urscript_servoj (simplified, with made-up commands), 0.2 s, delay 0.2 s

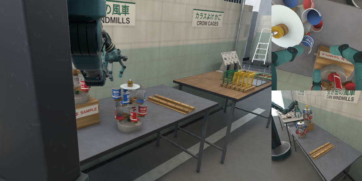R joints -31 51 83 -42 -108 -127, 589 216 355, 11 3 -99, -73 68 -6, 60, tips 0 -39 152, 33 19 152, -33 19 152. Torso joints 716. Base. Camera -356 -364 643, 86 40 -32, 43 -90 2
servoj([-0.5345, 0.8927, 1.4431, -0.7327, -1.8811, -2.2199])
rq_move(151)
set_thumb([0.000, -0.039, 0.152])
set_index([0.033, 0.019, 0.152])
set_middle([-0.033, 0.019, 0.152])
set_torso([0.716])
set_base([0.000, 0.000, 0.0000])

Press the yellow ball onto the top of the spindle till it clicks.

servoj([-0.7591, 0.7079, 1.6810, -0.7687, -1.9506, -2.3136])
set_base([0.000, 0.000, -0.0003])
